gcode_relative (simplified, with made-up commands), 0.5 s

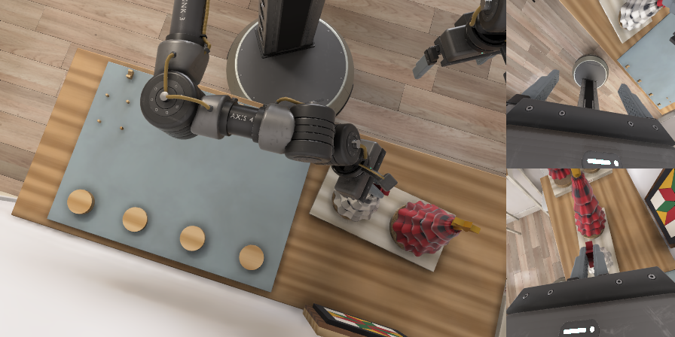R 628 -46 271, 41 50 -76, 78 -63 0, 11. L 443 100 410, 0 0 -100, 0 -100 0, 110. Base. Camera 667 -325 1182, -15 4 -99, 23 97 0

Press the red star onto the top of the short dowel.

T1 G91 G1 X0.1 Y-0.4 Z14.8 A0.8 B-0.5 C-0.1 S0.3
